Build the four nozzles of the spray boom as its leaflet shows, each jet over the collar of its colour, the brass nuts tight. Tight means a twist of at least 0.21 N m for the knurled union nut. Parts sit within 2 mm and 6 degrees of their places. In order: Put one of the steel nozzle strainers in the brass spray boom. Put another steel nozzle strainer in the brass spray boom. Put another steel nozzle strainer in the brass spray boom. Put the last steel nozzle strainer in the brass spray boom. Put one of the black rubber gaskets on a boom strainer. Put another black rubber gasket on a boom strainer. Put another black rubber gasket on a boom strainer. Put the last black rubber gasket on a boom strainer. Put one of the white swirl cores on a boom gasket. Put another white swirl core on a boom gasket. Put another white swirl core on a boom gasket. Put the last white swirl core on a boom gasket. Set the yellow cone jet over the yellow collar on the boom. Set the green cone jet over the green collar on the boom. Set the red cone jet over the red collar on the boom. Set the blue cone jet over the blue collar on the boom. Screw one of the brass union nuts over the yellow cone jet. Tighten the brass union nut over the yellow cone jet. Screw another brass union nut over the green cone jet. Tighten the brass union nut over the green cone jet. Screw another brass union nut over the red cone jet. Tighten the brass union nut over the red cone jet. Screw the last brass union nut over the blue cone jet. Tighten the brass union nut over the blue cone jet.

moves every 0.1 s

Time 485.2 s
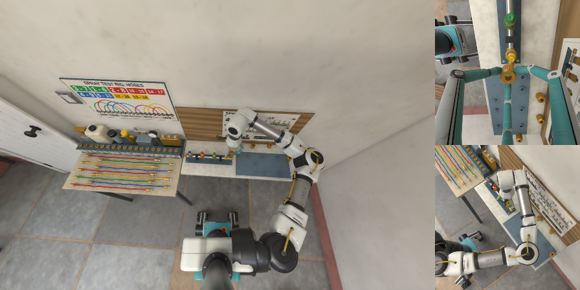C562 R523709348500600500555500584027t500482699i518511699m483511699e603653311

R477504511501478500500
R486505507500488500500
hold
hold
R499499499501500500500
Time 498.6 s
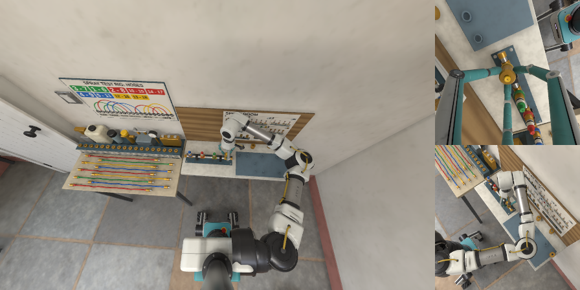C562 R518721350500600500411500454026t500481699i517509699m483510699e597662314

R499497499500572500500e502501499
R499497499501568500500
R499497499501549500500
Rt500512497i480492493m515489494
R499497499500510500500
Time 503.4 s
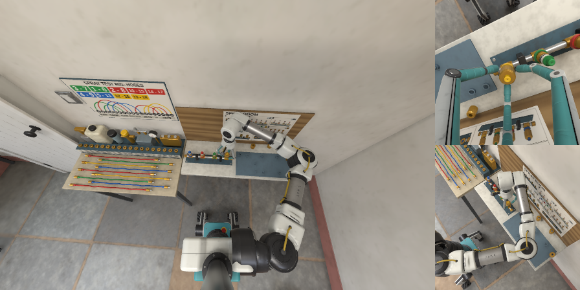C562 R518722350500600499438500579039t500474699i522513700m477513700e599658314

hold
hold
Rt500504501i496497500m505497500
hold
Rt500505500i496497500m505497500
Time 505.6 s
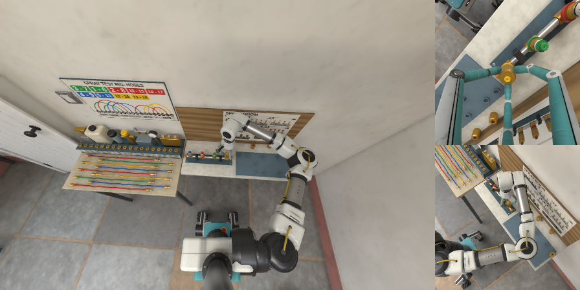C562 R519722351500600500489500599026t500480699i517509699m484511699e599658314

R499498499500571500500
R499498498500571500500m520486492
R499498498500572500500t500516495i478490492
R499498499500572500500
R499498499500572500500e502500499
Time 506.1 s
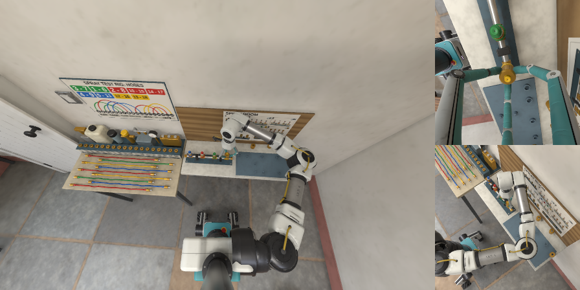C562 R519722350500600500573500568026t500481699i517509699m483510699e599659314

R499498499500572500500
R499498498500572500500
R499498498500572500500
R499498498500572500500
R499498498500572500500
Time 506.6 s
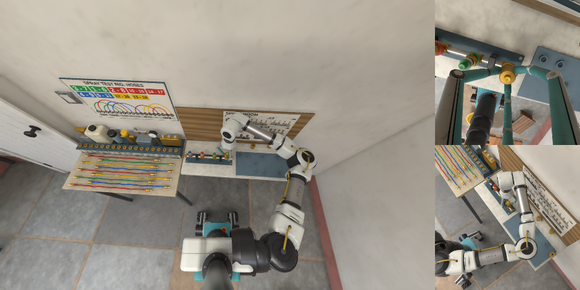C562 R519722350500600500596500472026t500481699i517509699m484510699e599660313

R499498498500571500500
R499498499500571500500
R499498499500571500500
R499498499500572500500
R498497499500572500500
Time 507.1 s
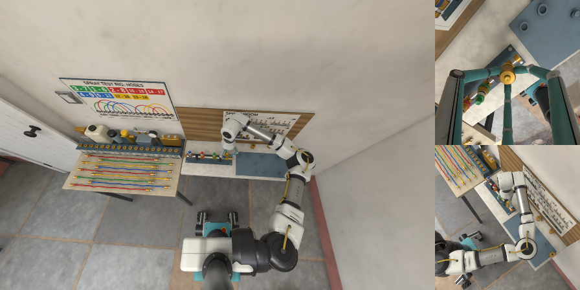C562 R519722350500600500515500401026t500481699i517509699m483510699e599661313

R498497499500572499500e500500500
R499497499500572499500
R499497499500572500500
R499497499500572500500
R499497499500572500500t500515495i477490491m520485491
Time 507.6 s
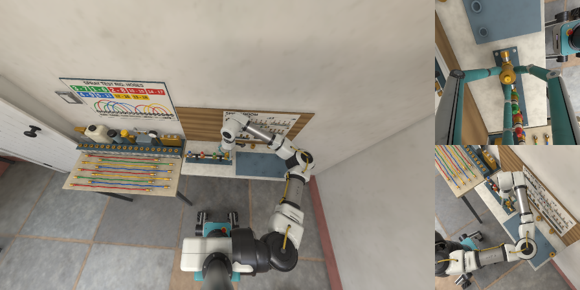C562 R519722350500600500429500429026t500481699i517509699m483510699e598662314

R499498499500572500500
R498497499500572500500
R499497499500568500500
R499497499500549500500
hold
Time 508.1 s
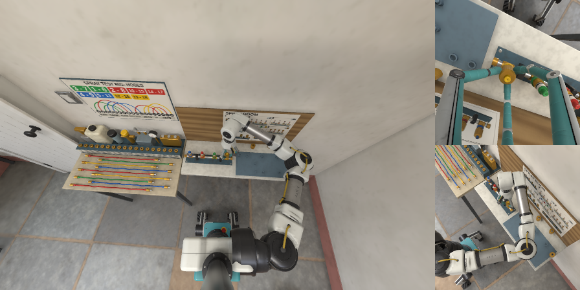C562 R518722350500600500402500518026t500480699i517510699m483510699e598664313

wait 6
R499496499
hold
hold
Rt500508498i489495496m511493496
Rt500501500i499500500m500500501
R499496499t500499500i501500500m499500500
Rt500499500i501501500m499500500
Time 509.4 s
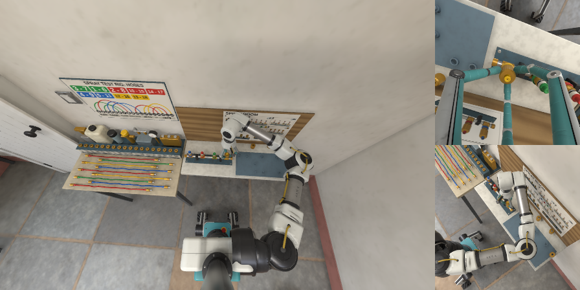C562 R518722351500600500403500526030t500479699i518510700m481511700e598664314

Rt500498499i501501499m499501499
Rt500498499i502501499m498501499
Rt500497500i503501500m497502500
Ri503502500m497502500
R499499499500497499500
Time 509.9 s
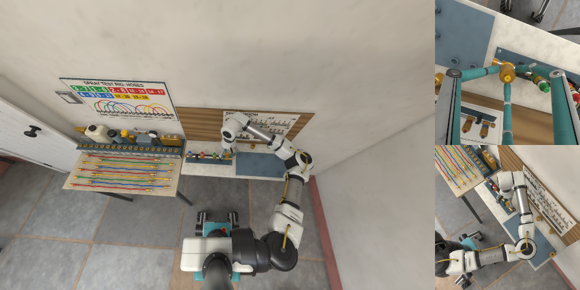C562 R518721351500600500403500526037t500475699i521512699m478512700e598664314

R499500499500490499500i501501500
R499500499500476500500t500499500
R499500499500458500500
R499499499500444500500
R499499499500437500500
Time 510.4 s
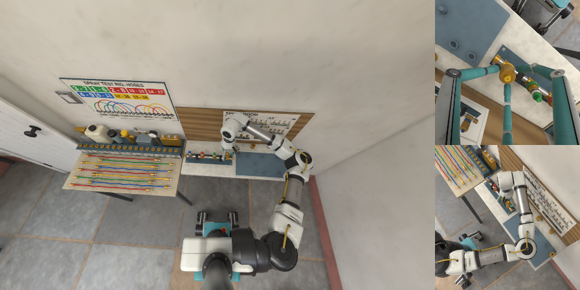C562 R518722351500600500401500486039t500474699i522513699m477513700e598663314

R499499499500434500500
R499499499500433500500
R499499498501433500500e503494499
R499499498501433500500
R499499498500433500500
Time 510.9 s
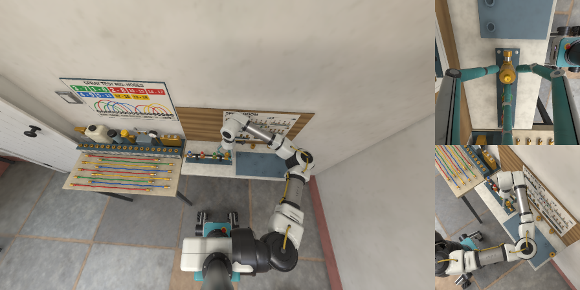C562 R518722351500600500455500411039t500474699i522513699m477513700e598661314

R499499499500433500500
R499498500500433500500
R499498499500433500500
R499498499500433500500
R499499499500433500500
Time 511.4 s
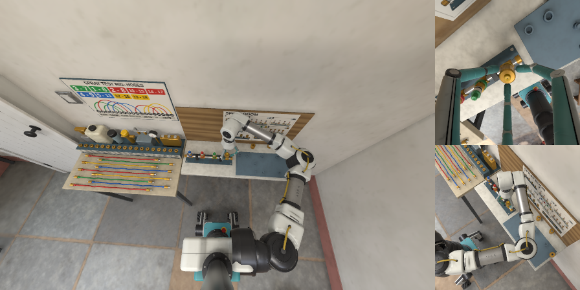C562 R519721351500600500548500412039t500474699i522513699m477513700e598660314

R499499499501433500500
R499499499501433500500
R499499499500432500500
R499499499500432500500
R499499499500433500500
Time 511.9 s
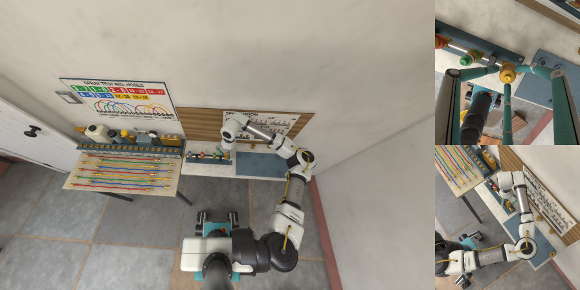C562 R519722351500600500600500490039t500474699i522513699m477513700e598660314

R499499499500433500500
R499499499500433500500
R499499499500433500500
R499499499500433500500
R499498499500433500500
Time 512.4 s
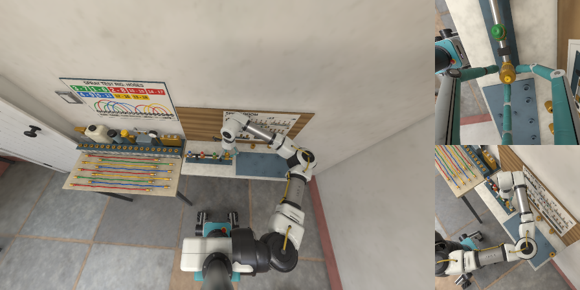C562 R518722351500600500565500576039t500474699i522513699m477513700e599659314

R499498499500433500500
R499499499500433500500
R499499499500444500500e502496499
R499499499500465500500
hold
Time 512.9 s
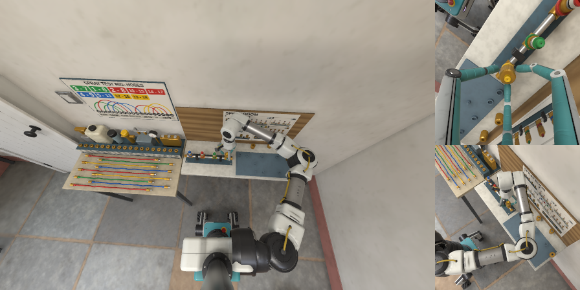C562 R518722351500600500489500599039t500474699i522513699m477513700e599658314

hold
Rt500504500i497498500m504498500
hold
Rt500504500i497498500m504498500
Rt500504500i497498500m504497500
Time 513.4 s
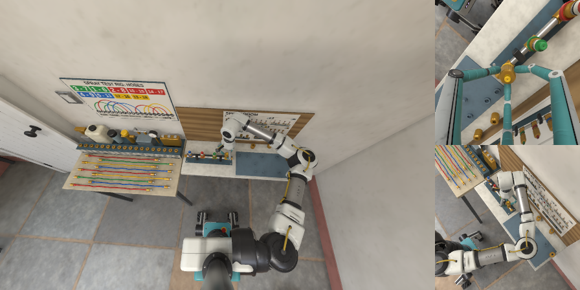C562 R518722351500600500482500598030t500479699i519511699m481511700e599658314

Rt500504501i497498501m501500500
Rt500499500i497498500
Rt500504498i494497498m508495497
Rt500513495i485491494m518489493
Rt500516495i482489493m521487492
Ri482490493
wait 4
R499500499
hold
hold
R499500499500521500500
